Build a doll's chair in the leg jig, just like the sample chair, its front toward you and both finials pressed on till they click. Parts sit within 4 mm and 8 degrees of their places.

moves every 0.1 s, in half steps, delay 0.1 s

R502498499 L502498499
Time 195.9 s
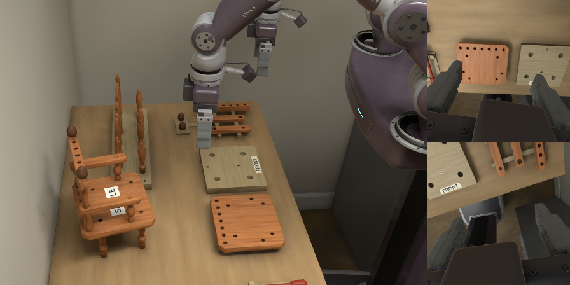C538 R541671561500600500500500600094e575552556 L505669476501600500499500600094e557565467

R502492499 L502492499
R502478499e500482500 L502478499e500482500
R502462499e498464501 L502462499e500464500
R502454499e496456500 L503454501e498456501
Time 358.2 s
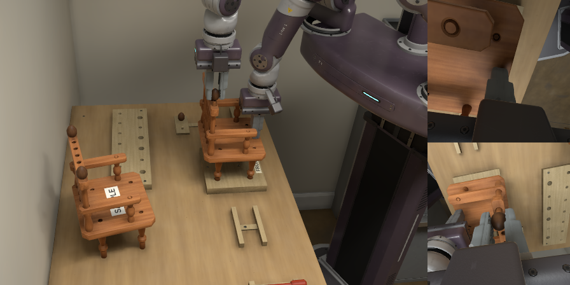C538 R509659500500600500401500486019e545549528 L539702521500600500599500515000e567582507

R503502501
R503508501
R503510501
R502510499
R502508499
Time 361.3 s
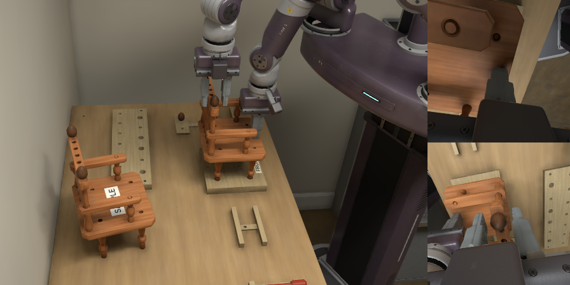C538 R509664501500600499401500486036e543551526 L539702521500600500599500515000e567582507

R499452514
R493458536
R483474569
R476490600
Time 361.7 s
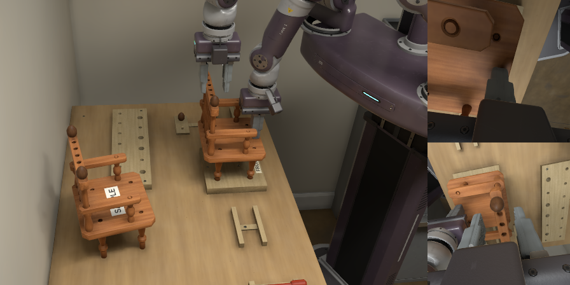C538 R508655504500600499401500486041e547546531 L539702521500600500599500515000e567582507

R472498618
R470500624
R470500624
R469502622
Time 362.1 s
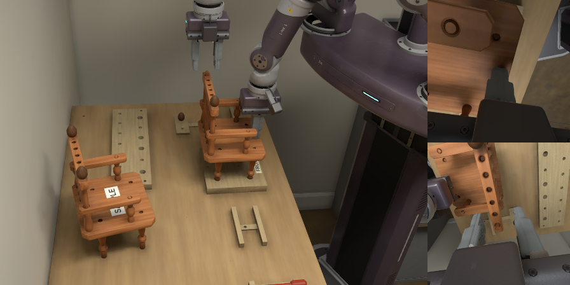C538 R502654527501600499401500486041e545544542 L539702521500600500599500515000e567582506

R469516618
R470538608
R474570585
R479598564
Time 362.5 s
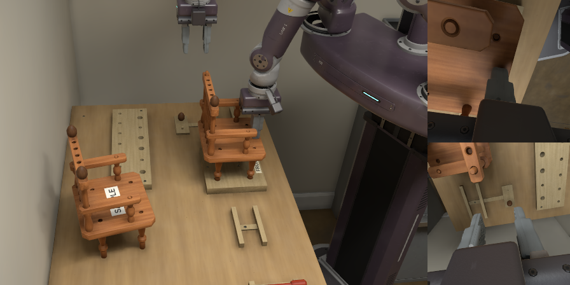C538 R496658552501600499401500486041e540546553 L539702521500600500599500515000e567582506

R482614551
R482618546
R482618546
R482616546
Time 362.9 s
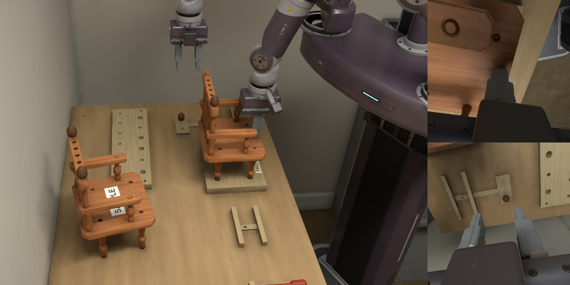C538 R491680564501600499401501486041e524561560 L539702521500600500599500515000e567582506

R486618544
R486612540
R490602531
R495586519
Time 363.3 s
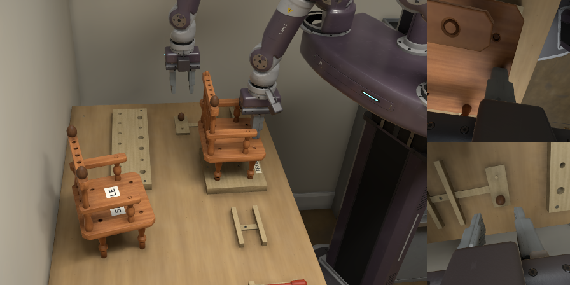C538 R488704573501600500401501486041e513582567 L539702521500600500599500515000e567582506

R499564510
R501542502
R502520499
hold
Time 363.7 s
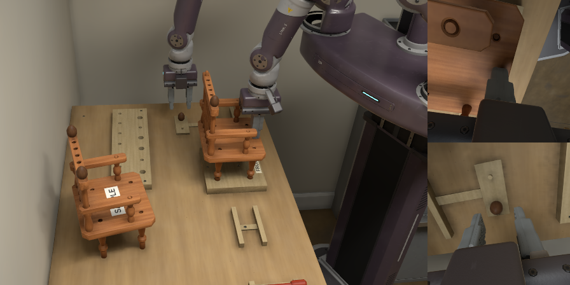C538 R487719576501600500401501486041e509595570 L539702521500600500599500515000e567582506

hold
R502500499
R502502499
R506516503
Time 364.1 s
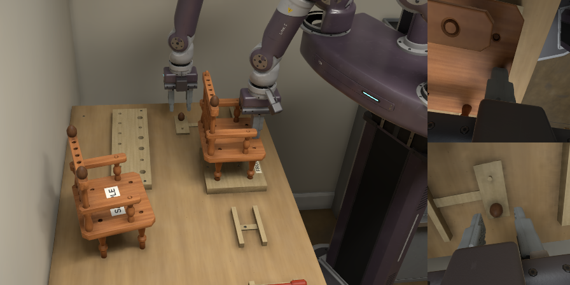C538 R487720576500600500401500486041e509596570 L539702521500600500599500515000e567582506

R508532507
R507540505
R505534502
R503522501
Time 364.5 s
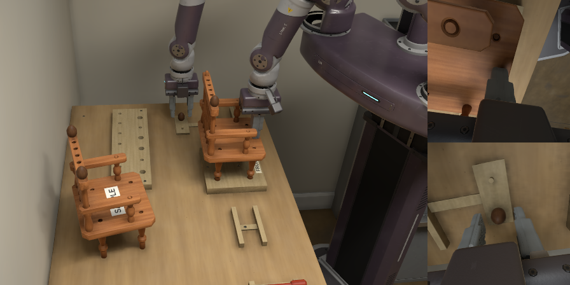C538 R488727577501600500401501486041e508601571 L539702521500600500599500515000e567582506

R502510499499500503460
hold
R502498499500500500500
hold
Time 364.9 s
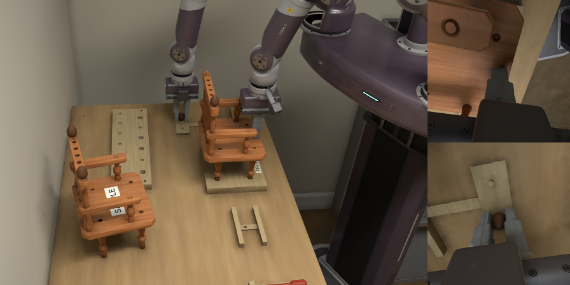C538 R488729577500600500401500486020e508604571 L539702521500600500599500515000e567582506

R502494499
R503476501
R503454498
R507428492
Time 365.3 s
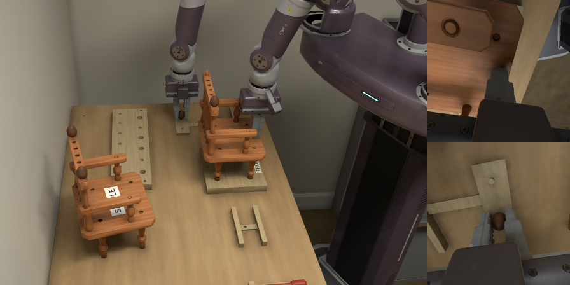C538 R488726577500600500401500486019e508603571 L539702521500600500599500515000e567582506

R512410484
R519396471
R526390460
R529388457
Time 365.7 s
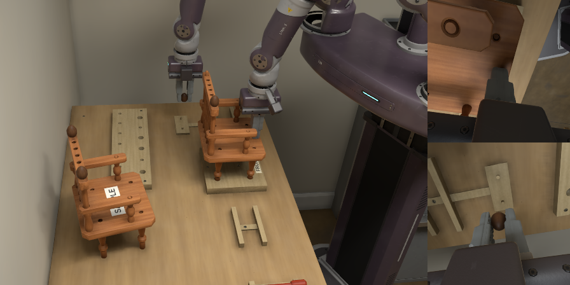C538 R490707573499600500401499486019e512586568 L539702521500600500599500515000e567582506

R525384459
R518382467
R512380473
R509380475
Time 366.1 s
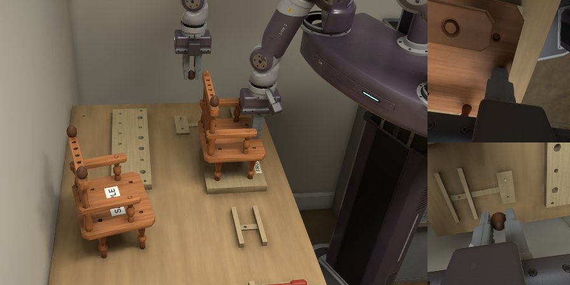C538 R494682565499600500401499486019e523564561 L539702521500600500599500515000e567582506

R510384472
R517398452
R525420429
R530454410
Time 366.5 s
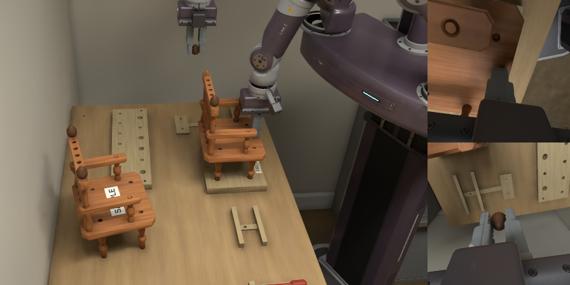C538 R497660557499600500401499486019e538548556 L539702521500600500599500515000e567582506

R534482401
R530498410
R524506432
R515512457
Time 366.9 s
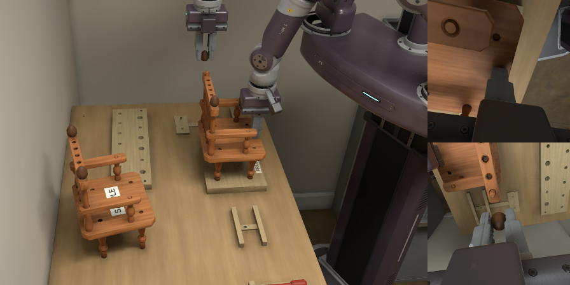C538 R503657539500600501401500486019e545544547 L539702521500600500599500515000e567582506

R509518475
R507512487
R503504494
hold
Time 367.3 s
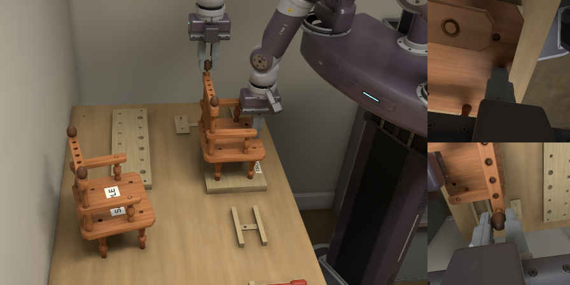C538 R504659534500600500401500486019e544545545 L539702521500600500599500515000e567582507

hold
hold
R503502501
R501506502
R501510502
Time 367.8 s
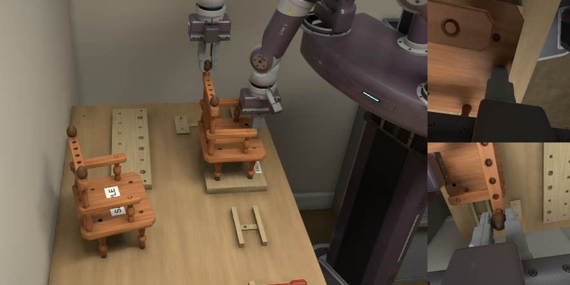C538 R504660534500600500401500486019e544545544 L539702521500600500599500515000e567582506

R503510501
R503508501
R502508499
R502510499
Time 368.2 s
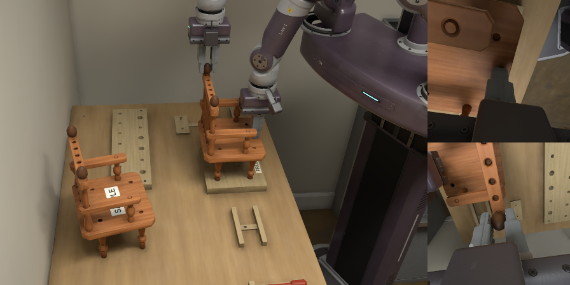C538 R504662535500600500401500486019e542547544 L539702521500600500599500515000e567582506

R502510499
R502510499
R502510499
R504512500
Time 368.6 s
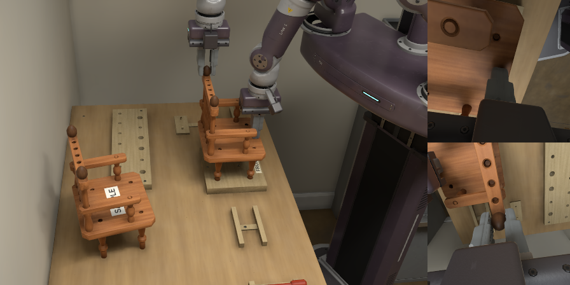C538 R504664535500600500401500486019e541548544 L539702521500600500599500515000e567582506

R504516500
hold
hold
R503508498
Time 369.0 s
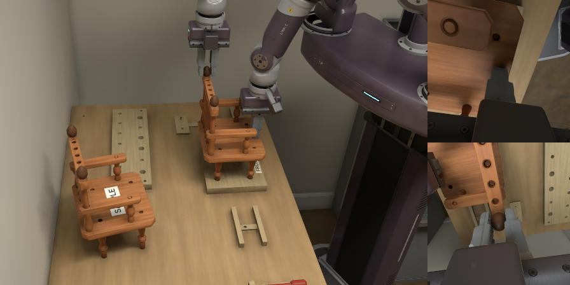C538 R504664535499600499401499486020e540548544 L539702521500600500599500515000e567582507

R504504500
R503500501
hold
hold
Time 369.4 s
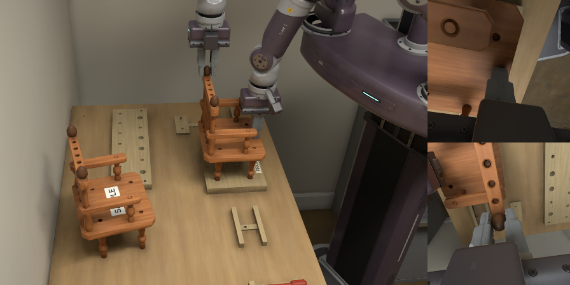C538 R504664535500600499401500486019e541548544 L539702521500600500599500515000e567582507

R503500498
hold
R502500499502500499517 L506500499
L509482500
R503492498 L512460498
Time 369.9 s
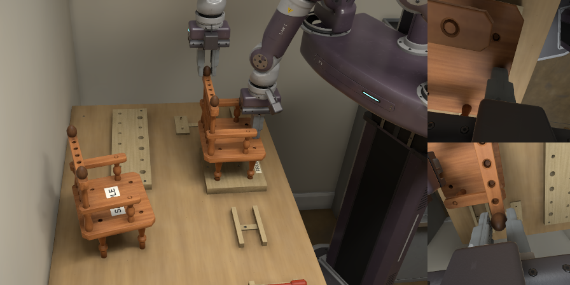C538 R504664535500600500401500486036e541548544 L539702521500600500599500515000e567582507

R505470497 L520442491
R505450504501502502524 L531438478
R504448523500504500500 L546440452
R500458550500508500500 L554446424500500500540
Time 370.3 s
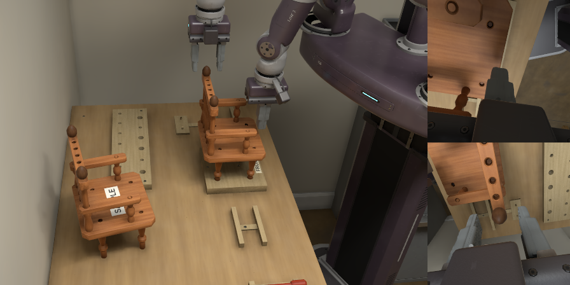C538 R504659535500600500401500486061e544545545 L543692519500600500599500515000e572572504

R497474586500514500500 L552456400500500500540
R497486609500516500500 L544468386499500498540
R495492610502516499500 L536478379498500497520
R496494596502514499500 L528486382497500499500
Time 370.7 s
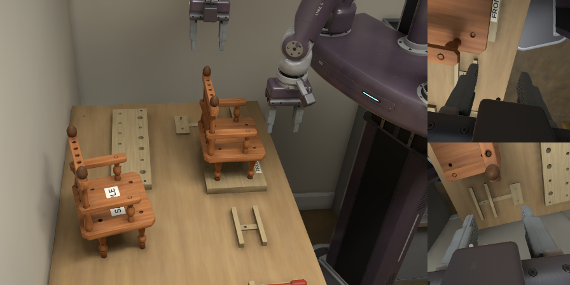C538 R503653551500600499400500495060e548542553 L553682500499600501599501515056e578560491

R499496569503512501500 L523490393
R501498543 L520490409497500499500
R502498520 L516492434
L511496457
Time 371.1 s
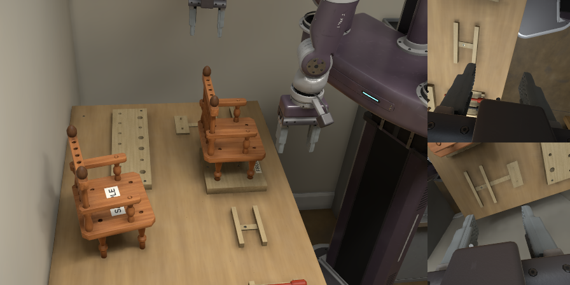C538 R503652566500600499400500503060e548542559 L557680479499600501599500515060e580556477

L505498481
L503500494
hold
hold
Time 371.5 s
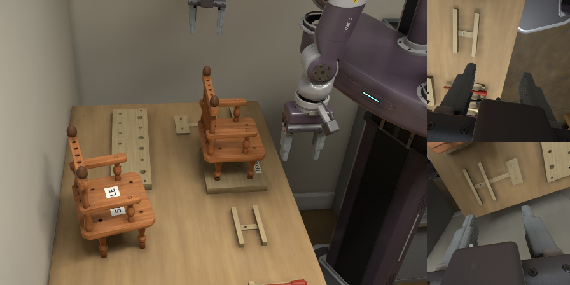C538 R503652567500600500400500502060e548542559 L559679473500600500599500515060e581555474

hold
hold
hold
hold
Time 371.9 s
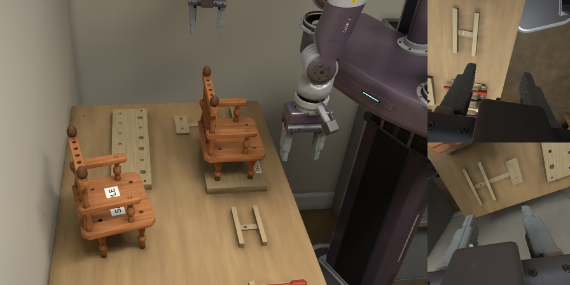C538 R503652567500600500400500502060e548542559 L559679473500600500599500515060e581555474

L502498499
hold
hold
hold
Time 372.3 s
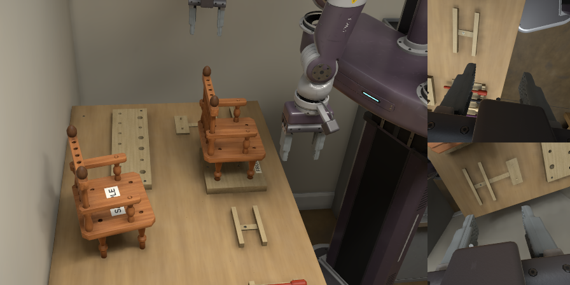C538 R503652567500600500400500502060e548542559 L558679473500600500599500515060e581555474

hold
hold
hold
hold
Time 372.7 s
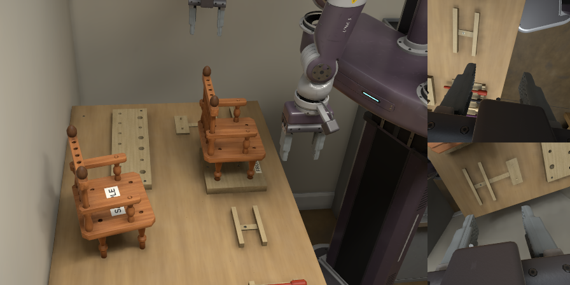C538 R503652567500600500400500502060e548542559 L558679473500600500599500515060e581555474

done
